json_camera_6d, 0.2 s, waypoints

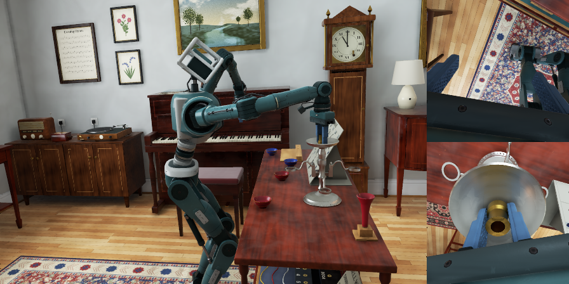R 444 -7 1475, 7 98 21, -28 -18 94, 29. L 172 -145 2287, 6 98 20, -2 20 -98, 110. Base. Camera 592, -6 -98 -21
{"right": {"position": [0.444, -0.007, 1.475], "rotation": [-0.959, 0.119, -0.257, -0.275, -0.184, 0.943], "gripper": 0.029}, "left": {"position": [0.172, -0.145, 2.287], "rotation": [0.998, -0.056, -0.027, -0.015, 0.200, -0.980], "gripper": 0.110}, "base": [0.000, 0.000, 0.000]}

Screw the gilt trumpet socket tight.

{"right": {"position": [0.444, -0.007, 1.475], "rotation": [-0.972, 0.015, 0.234, 0.225, -0.218, 0.950], "gripper": 0.001}, "left": {"position": [0.172, -0.144, 2.287], "rotation": [0.998, -0.056, -0.027, -0.015, 0.200, -0.980], "gripper": 0.110}, "base": [0.000, 0.000, 0.000]}
